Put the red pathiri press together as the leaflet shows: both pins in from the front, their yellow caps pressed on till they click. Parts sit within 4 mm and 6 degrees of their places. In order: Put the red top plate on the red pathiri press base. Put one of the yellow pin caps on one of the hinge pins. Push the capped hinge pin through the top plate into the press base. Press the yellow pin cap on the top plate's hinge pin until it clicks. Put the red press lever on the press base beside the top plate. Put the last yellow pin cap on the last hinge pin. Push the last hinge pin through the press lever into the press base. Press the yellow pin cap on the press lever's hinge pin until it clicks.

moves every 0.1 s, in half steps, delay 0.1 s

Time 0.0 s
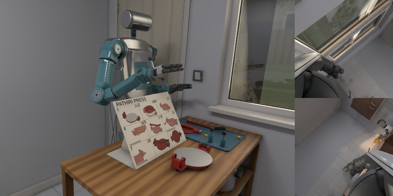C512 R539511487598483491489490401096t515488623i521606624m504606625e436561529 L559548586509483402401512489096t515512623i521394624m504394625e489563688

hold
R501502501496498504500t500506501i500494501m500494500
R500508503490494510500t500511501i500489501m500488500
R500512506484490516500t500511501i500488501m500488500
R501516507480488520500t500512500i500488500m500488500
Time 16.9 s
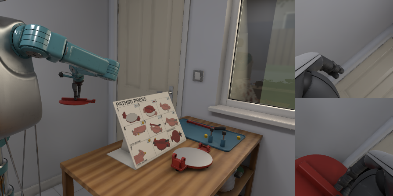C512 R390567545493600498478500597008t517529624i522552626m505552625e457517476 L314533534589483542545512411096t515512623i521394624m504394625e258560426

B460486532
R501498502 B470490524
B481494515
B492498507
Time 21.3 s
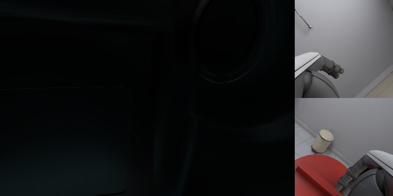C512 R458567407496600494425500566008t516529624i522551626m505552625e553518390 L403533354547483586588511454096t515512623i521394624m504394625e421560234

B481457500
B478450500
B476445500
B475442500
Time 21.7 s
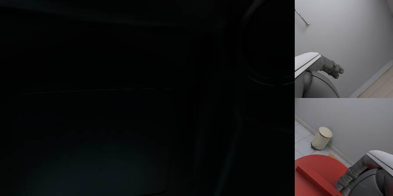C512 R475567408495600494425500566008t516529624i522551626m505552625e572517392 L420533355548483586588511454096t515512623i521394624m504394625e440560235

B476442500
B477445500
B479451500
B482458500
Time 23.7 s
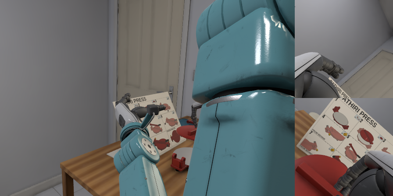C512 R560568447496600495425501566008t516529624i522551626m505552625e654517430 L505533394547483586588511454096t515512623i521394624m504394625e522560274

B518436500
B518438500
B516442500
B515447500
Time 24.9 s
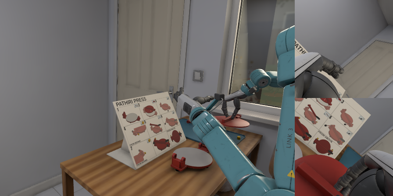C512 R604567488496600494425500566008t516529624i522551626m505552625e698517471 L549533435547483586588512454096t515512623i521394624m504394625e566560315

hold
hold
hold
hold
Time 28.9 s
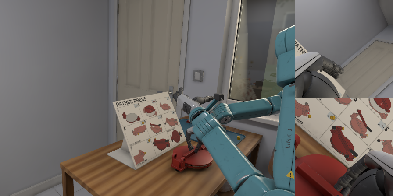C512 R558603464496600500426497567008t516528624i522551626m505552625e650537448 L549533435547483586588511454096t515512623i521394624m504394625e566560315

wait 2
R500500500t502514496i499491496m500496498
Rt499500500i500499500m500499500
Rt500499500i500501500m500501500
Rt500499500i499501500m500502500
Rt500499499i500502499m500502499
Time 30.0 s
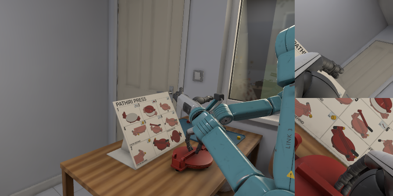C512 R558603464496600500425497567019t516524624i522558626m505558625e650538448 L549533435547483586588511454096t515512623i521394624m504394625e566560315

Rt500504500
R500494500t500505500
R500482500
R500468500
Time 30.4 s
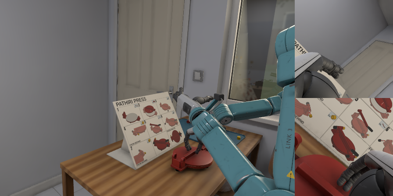C512 R558603464496600500426497567026t516525624i521566626m504566625e650538448 L549533435547483586588511454096t515512623i521394624m504394625e566560315

R502458500i500499500e504482521
R500456500
R500458500
R500468500
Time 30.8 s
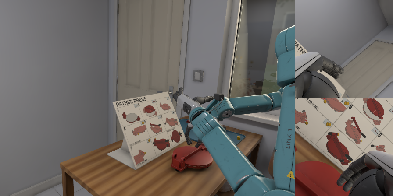C512 R558595464496600501425497567024t516527624i521566626m504566625e651535452 L549533435547483586588511454096t515512623i521394624m504394625e566560315

R500484500
R500496500
hold
hold
Lm500501500
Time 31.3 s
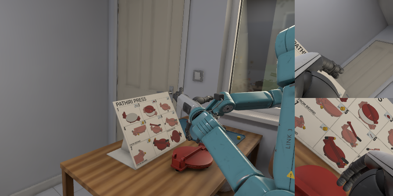C512 R558591464496600500426497567023t516527624i521565626m504566625e651533453 L549533435547483586588511454096t515512623i521394624m504394625e566560315

Li498500500m500515500
Li496500500m500547485
Li495500500m501555465
Lm502541453
Li498500500m502517465
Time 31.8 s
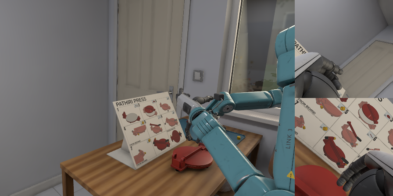C512 R558591464496600500426497567023t516527624i521565626m504566625e651533453 L549533435547483586588511454086t515512623i518395624m504428618e566560315

hold
Lm501501494
hold
Rt499499500i500502500m500499500 Lm500500499
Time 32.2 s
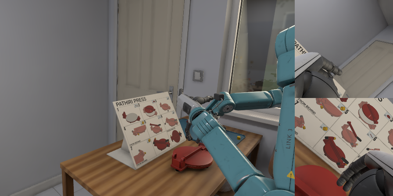C512 R558591464496600500425497567023t516527624i521565626m504566625e651533453 L549533435547483586588511454072t515512623i516395624m506456575e566560315

Rt499491502i499512502m500493496
Rt499477502i497526502m501482478
Rt500467500i495533499m502480462
Rt500470497i495527496m501486461
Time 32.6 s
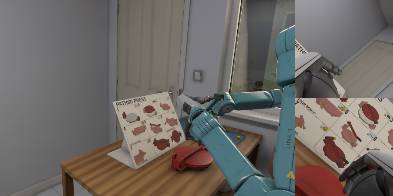C512 R558591464496600500425497567041t515512626i519585628m506552610e651533453 L549533435547483586588511454072t515512623i516394624m506456574e566560315

Ri498515496m500496477
Rt500492498i498506498m501500488
Ri499502499m500500493
hold
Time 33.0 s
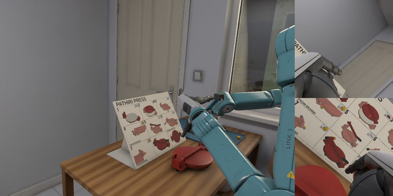C512 R558591464496600500425497567071t515489623i516604624m506544577e651533453 L549533435547483586588511454072t515512623i516394624m506456574e566560315

R510502502502500502500t500505501i500493501m500500498 L505504505499502506500t500495501i500505501
R528504503505498505500t500510501i500487501 L513512515495504513500t500489501i500511501
R548506503511494508500t500512501i500484501 L526520525492504523500t500489501i500512501
R564506504514492511500t500512500i500487500 L534524533488506528500t500487500i500513500
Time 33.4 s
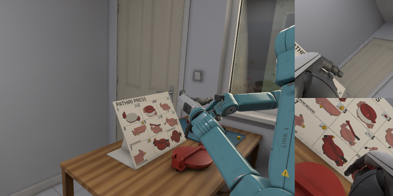C512 R562591464494600503425493566058t515496624i515594625m506544574e655534454 L551535437550488586586516452060t515504624i516403625m506456574e564560315

R576506507516492511500t500511500i500487500 L537528538487508534500t500488500i500513500
R586510508520490512500t500512500i500487500e602514520 L536530537489510537500t500488500i500513500
R593512514524488513500t500512500i500487500e609508515 L536528537491510537500t500487500i500513500
R596512521528486512500t500511500i500489500 L536528537491510537500t500488500i500512500
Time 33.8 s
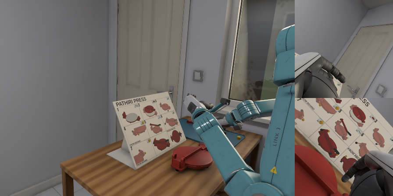C512 R578592466484597516422478558036t515510625i515578625m506544574e674539459 L558542444555508583577533445037t515490624i516419625m506456574e563562322

R597512525531484510500t500510500i500495500 L536526535491510537500t500490500i500505500
R592514528531482506500t500509500i500496500 L534526535491512535500t500492500i500504500
R585514533532482502500t501500500i500497500 L532526535493512535500t500500499i500504500
R579514536533482500500t501507498i501488497m500500498e579484491 L532526533493512537500t501493498i501513498m500500498
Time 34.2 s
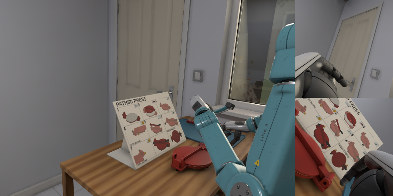C512 R598595473475590535418461542020t515522625i515570625m506544574e697539458 L566548452557528577562548437021t515478624i516428625m506456574e559563329

R574512537533480498500t500503500i500499500m500500501e571480491 L533524531495512538500t500501500i499500500m500501500
R572512540531480496500t500508499i500496499m500500499e563482488 L531524530497512536500t500492499i500506499m500500499
R567512542532480494500t499499501i499505502m500500501e556484486 L530522532497512536500t499501501i499495501m500500501
R561512544530480492500t500499501e547482489 L531522530497512536500
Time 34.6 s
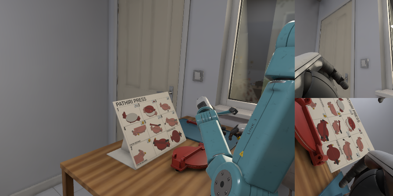C512 R614597481470581551413456519012t515527624i516565624m506544573e713536456 L573554459553546571541560431013t515474623i516435625m506457573e554562336

R558512548528480491500e538484491 L531522530497514536500
R556510549529478489500i500501500 L529522528499514536500
R552510549527478487500 L529522528499512536500
R549510550525478487500 L529522528499512536500
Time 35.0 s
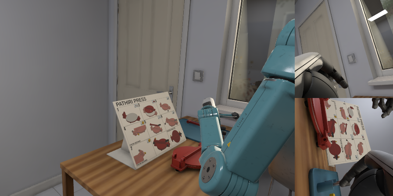C512 R626599492467571563408461496016t515525625i515568626m506544574e722532454 L579560465545560566517567427018t515476624i515431625m506456574e550561345

R547510554525476485500 L532522526501514537500
R544510557524476482500 L530522526501514537500
R538510558522476482500 L528522526501512537500
R535510562520474481500 L528520526501512537500
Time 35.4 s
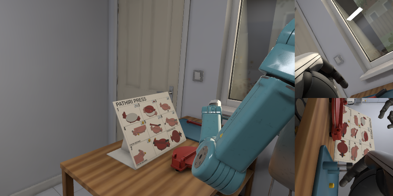C512 R635601504464563569407474474016t515525625i515568626m506544574e724528455 L585565471533571562491568427018t515476624i515431625m506456574e547560354

R535508564518474481500 L530520526503512537500
R530508565516474481500 L530520526503512535500
R527508560514476480500 L528522524503512535500
R521506551511480484500 L528522524503514535500
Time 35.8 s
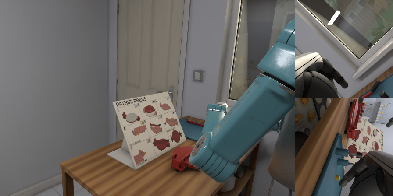C512 R642602517459559570411492455016t515525625i515568626m506544574e717520463 L590570476519576562467564431018t515476624i515431625m506456574e547558362

R514504533508488489500 L526520523505512538500
R507502516 L526520521505512538500
R502500502500500498500 L528520522505512536500
R500500500500500498500 L528520522505512536500
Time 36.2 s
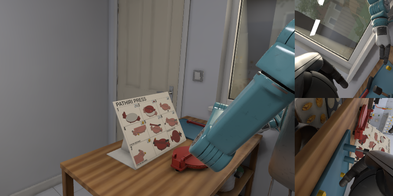C512 R645603524457558569415500448016t515525625i515568626m506544574e711518467 L596574481503577563444554437018t515476624i515431625m506456574e549556370

L528522522505512536500
L526522521505512536500
L526522521505510538500
L526520521505510538500
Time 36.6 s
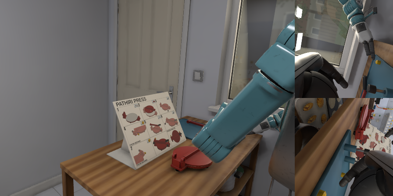C512 R645603523458558569415500448016t515525625i515568626m506544574e711518467 L601579486489573567427539444018t515476624i515431625m506456574e552554378

L526520521507512536500
L524522521507512536500
L524522521507510536500
L525522519507510536500
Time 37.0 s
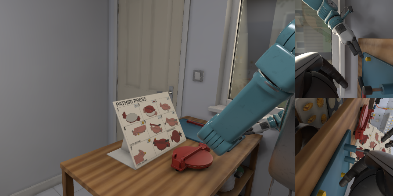C512 R645603523458558569415500448016t515525625i515568626m506544574e711518467 L605583490476566571415522451018t515476624i515431625m506456574e557552385

L523518517506510532500
L518516514505508527500
L512512511502506519500
hold
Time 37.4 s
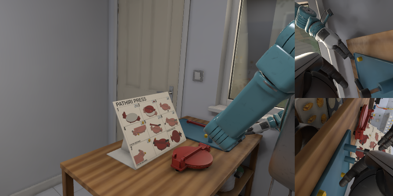C512 R645603523458558569415500448016t515525625i515568626m506544574e711518467 L610587494466555576409502458018t515476624i515431625m506456574e563551390

hold
hold
hold
R495510505 L498508508502500500500
R492518511 L497518514
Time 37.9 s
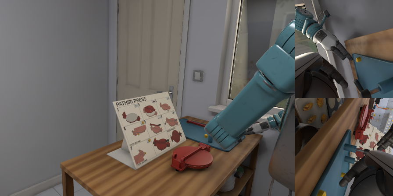C512 R645603524458558569415500448016t515525625i515568626m506544574e711518467 L610587495466554577409500459018t515476624i515431625m506456574e564550391

R489524514 L495524517
R489524516 L492524519500498500500e511488516
R489524514 L494520519e509486518
R491520513 L495518515e505488515
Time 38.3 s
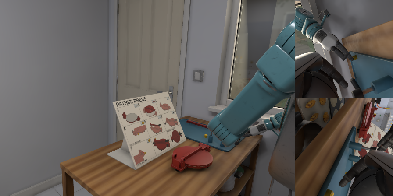C512 R642608527457558569415500447016t515525625i515568626m506544574e705523467 L609592499465554577409500458018t515476624i515431625m506456574e566549393

R494516511 L493514513e504490513
R494512509 L496510509e504490511
L497506506
hold
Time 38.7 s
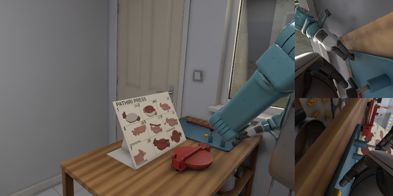C512 R641611529457558569415500448016t515525625i515568626m506544574e698527466 L608594501465554577409500459018t515476624i515431625m506456574e567547396

hold
hold
R502500502t500507500i500494500 L502500500t500495500i500505500
hold
R502500500t500507500i500494500 Lt500495500i500505500
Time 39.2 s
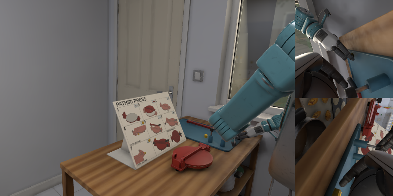C512 R641611529458558569415500448014t515526625i515567626m506544574e698528466 L608595501465554577409500458017t515476624i515431625m506456574e568547396

Rt500507500i501494500 Lt500496500i500505500
Rt500506500i501494500 Lt500496500i500505500
Rt500505498i500495498 Lt500496500i500506500
Rt501510496i501490496m500500498 Lt500498499i500504499
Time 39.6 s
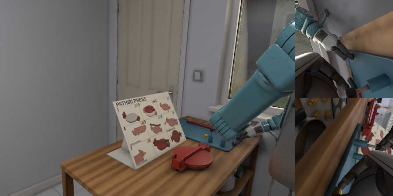C512 R641611529458558569415500448006t515532625i516562626m506544574e698528466 L608595502465554577409500458009t515470624i515437626m506456574e568547396

Rt501515494i502485494m500500497 Lt501493498i502508497m500500498
Rm500500497 Lt501487496i502513495m500500497
R500498500m500500497 Lt501485495i502513495m500500497e495494505
R500486500m500500497 L500488500i502513496m500500497
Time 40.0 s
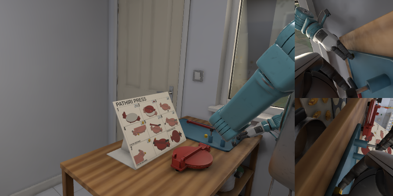C512 R641611529458558569415500448004t515533624i515560625m506544572e698528466 L608595502465554577409500459007t515470624i516439625m506456573e568547396

R500472500m500500497 L500472502m500500497e475482512
R500458500 L500456502t501486496m500500497e469478514
R498448498m500500497 L498446500i502514495m500500497e467478512
R490438488491502502500 L494436497500498498500e464478507
